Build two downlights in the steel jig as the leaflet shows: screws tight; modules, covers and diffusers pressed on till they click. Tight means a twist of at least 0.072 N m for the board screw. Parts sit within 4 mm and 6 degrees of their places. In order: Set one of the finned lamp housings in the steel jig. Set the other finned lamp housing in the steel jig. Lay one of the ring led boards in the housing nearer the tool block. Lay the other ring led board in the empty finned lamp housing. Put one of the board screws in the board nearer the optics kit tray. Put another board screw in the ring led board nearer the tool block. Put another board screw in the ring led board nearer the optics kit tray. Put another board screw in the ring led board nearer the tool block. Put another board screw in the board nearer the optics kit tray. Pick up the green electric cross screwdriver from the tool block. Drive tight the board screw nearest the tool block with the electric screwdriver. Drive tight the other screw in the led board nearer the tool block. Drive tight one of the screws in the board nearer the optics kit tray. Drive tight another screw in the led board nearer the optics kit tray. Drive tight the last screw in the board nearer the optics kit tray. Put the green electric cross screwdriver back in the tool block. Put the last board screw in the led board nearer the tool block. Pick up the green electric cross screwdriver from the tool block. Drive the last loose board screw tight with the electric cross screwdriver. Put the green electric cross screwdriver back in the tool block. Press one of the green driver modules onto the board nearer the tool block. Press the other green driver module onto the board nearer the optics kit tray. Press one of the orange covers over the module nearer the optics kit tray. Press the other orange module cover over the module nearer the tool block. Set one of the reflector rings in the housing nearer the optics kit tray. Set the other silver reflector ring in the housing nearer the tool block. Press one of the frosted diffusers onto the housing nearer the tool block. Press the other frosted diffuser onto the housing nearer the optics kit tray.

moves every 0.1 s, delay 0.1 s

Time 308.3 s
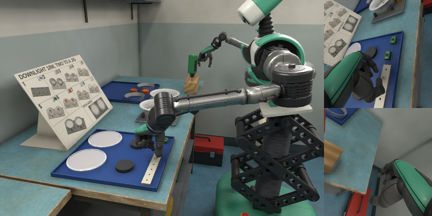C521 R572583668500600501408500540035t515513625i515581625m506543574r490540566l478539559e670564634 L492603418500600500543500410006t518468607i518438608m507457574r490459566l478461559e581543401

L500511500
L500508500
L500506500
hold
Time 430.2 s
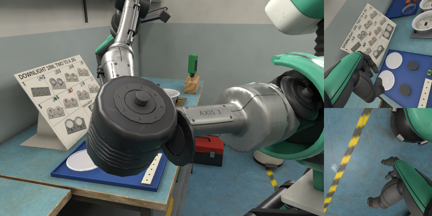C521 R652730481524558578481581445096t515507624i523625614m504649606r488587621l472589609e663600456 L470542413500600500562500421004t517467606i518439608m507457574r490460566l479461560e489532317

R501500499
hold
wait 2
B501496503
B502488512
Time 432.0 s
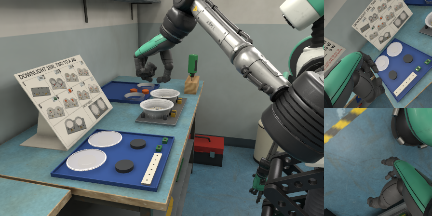C521 R633730542488559580506581441096t515507624i523625614m504649606r488587621l472589609e653600525 L495542406500600500589500454004t517467606i518439608m507457574r490460566l479461560e552532327

B514445557
B512452550
B509460541
B507469532
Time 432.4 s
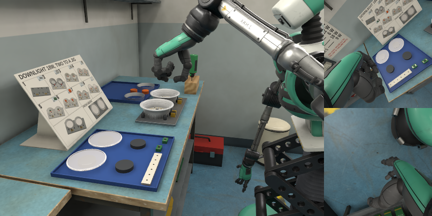C521 R618730564475559577516581443096t515507624i523625614m504649606r488587621l472589609e641600550 L505542407500600500595500470004t517467606i518439608m507457574r490460566l479461560e574532337

B505479522
B502489511
hold
hold
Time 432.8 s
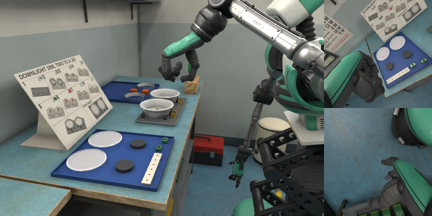C521 R611730572470559575520581444096t515507624i523625614m504649606r488587621l472589609e635600559 L509542407500600500597500476004t517467606i518439608m507457574r490460566l479461560e583532343

hold
hold
hold
R501503500 L500503500
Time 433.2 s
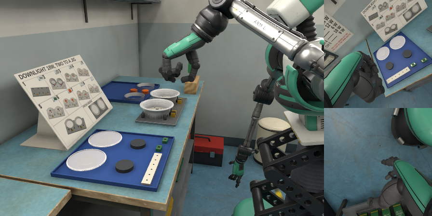C521 R611730572470559575520581445096t515507624i523625614m504649606r488587621l472589609e635600560 L509543407500600500597500476004t517467606i518439608m507457574r490460566l479461560e583532343

R502508499e504509500 L499510500e496513501
R503516499500500499500e506517504 L498518500500500499500e492524502
R504523499e505524506 L498525500e491532502
R501527501e502527502 L498526501e493533501
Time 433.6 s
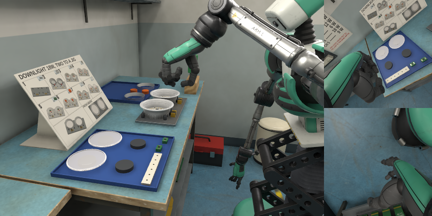C521 R612732571470559575520581444096t515507624i523625614m504649606r488587621l472589609e636604559 L509546407500600500597500476004t517467606i518439608m507457574r490460566l479461560e582537343

R502528500500500500500e502528500 L499528500e495532500
R502524499e502525503 L500524500500500500500e494530501
R501521499e502522506 L500521500e494528501
R500520500500500500500e502522507 L500521500500500499500e494527501
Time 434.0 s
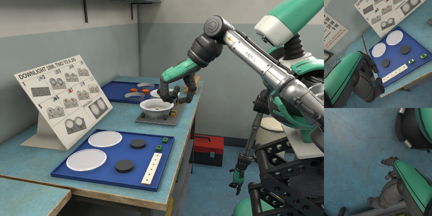C521 R613745571471560575521580444096t515507624i523625614m504649606r488587621l472589609e637616560 L508558407501600500597499476004t517467606i518439608m507457574r490460566l479461560e579550343

R500521500e502523507 L500520500e494527501
R499521501e502523507 L500520500e494528501
R499521500e502523507 L500519500e493528501
R500521500e502523507 L501520500e494528501
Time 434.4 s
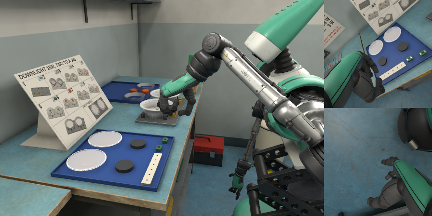C521 R613753571471560575521580444096t515507624i523625614m504649606r488587621l472589609e638625563 L508567407502600500597499476004t517467606i518439608m507457574r490460566l479461560e577562343

R499520500e502522507 L501519500e494527501
R497519500e503521507 L502517500e495526501
R497515502e504519509 L502513499500500501500e493525502
R496509501501499501500e505513510 L502507499e492522502
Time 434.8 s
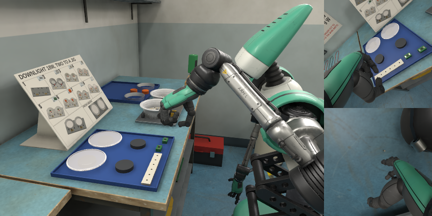C521 R612763571471560575521580444096t515507624i523625614m504649606r488587621l472589609e638635565 L509576407501600500597499476004t517467606i518439608m507457574r490460566l479461560e575573344

R496502501e504506506 L502500499500500501500
R497499501500500501500 L502497500
hold
hold
